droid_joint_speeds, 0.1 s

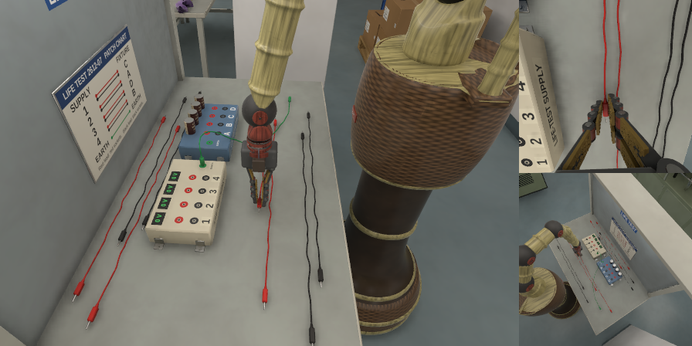R joints -26 36 50 81 19 12 -84, 476 235 45, -1 7 -100, -100 -2 1, 11. Torso joints 414. Base. Camera 435 872 730, 5 -73 -68, -100 -7 0

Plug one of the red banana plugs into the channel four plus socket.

[-0.12, 0.08, -0.42, 0.03, -1.22, 0.71, 0.86, 1.00, 0.000, 0.000, 0.000, 0.00]
